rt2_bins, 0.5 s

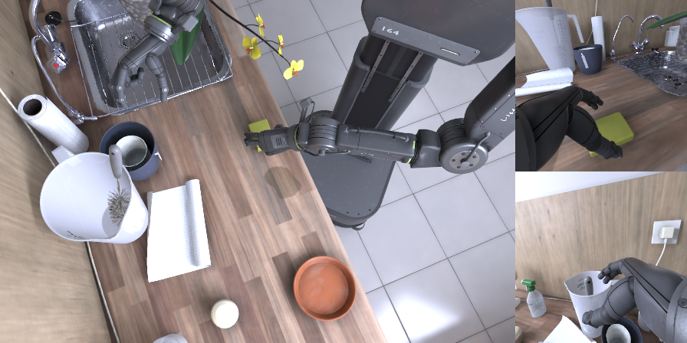R 430 -441 1249, 67 36 -65, 64 -73 26, 60, tips 13 3 104, 20 75 105, 6 75 105, -9 34 55, -18 32 50. L 279 -257 943, -38 -42 -82, -69 72 -5, 74, tips 13 4 104, 20 -82 106, 5 -83 105, -8 -34 55, -18 -33 50. Camera 681 -105 1938, -28 -12 -95, -39 92 0

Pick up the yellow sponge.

0 128 128 128 128 128 128 65 128 128 128 128 128 128 128 128 128 128 128 128 128 128 128 127 126 120 127 128 120 21 128 128 128 128 128 128 128 128 128 128 128 128 128 128 128
